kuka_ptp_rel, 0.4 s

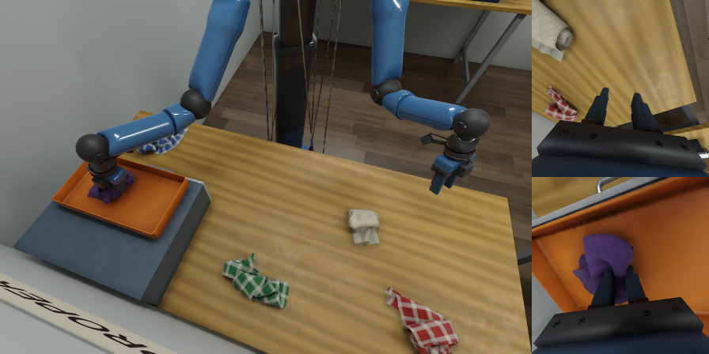R joints 53 34 74 -13 -100 -25, 384 -704 159, -10 -23 -97, 51 82 -25, 23. L joints 10 20 100 0 -105 6, 581 309 172, 25 5 -97, -28 96 -2, 41. Torso joints 728. Base. Camera 900 -262 885, -54 5 -84, 16 99 -4

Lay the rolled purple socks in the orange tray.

R: PTP_REL {A1 0.32, A2 0.22, A3 -0.28, A4 0.11, A5 0.06, A6 -0.35}
R: GRIP(12.9)
